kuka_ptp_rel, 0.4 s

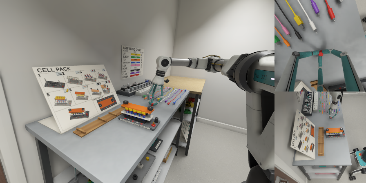R joints 122 87 -114 112 -92 82 93, 467 -407 18, 17 1 -99, -37 93 -6, 13, tips 0 -11 198, 13 7 199, -11 6 199. Torso joints 260. Base. Camera 278 393 325, 35 -90 -27, -93 -37 5

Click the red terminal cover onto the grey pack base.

PTP_REL {A1 1.41, A2 -2.59, A3 2.80, A4 6.00, A5 1.66, A6 3.70, A7 9.80}
GRIP(0.0)
